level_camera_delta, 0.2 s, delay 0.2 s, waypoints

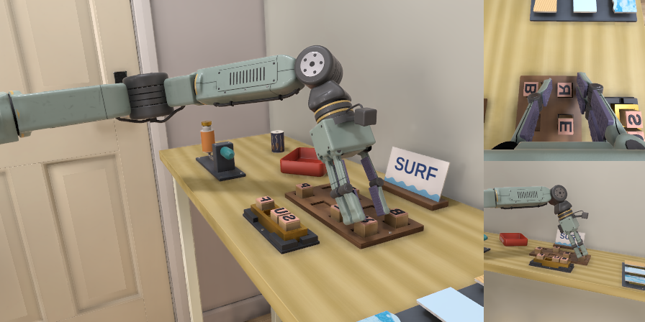R 178 253 557, 20 85 -49, -93 0 -37, 42. Camera 303, -2 28 96, 100 7 0

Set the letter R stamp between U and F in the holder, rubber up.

R500506500501501500475
